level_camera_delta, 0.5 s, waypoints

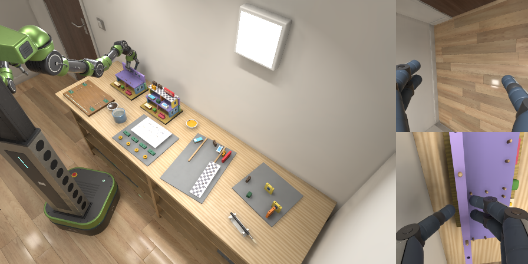R -490 1254 1691, -4 100 -4, -67 -6 -74, 20, tips 0 -18 145, 12 19 146, -12 19 146. L -1321 1216 1671, -22 78 59, 52 60 -61, 117, tips 0 68 145, 12 -67 146, -12 -67 147. Base. Camera 2233, 1 76 65, 100 -1 0

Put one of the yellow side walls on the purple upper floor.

R467417502502491499515t500492500i500507500m500507500 L500500500500500500499t500500500i500500500m500500500 B500500500
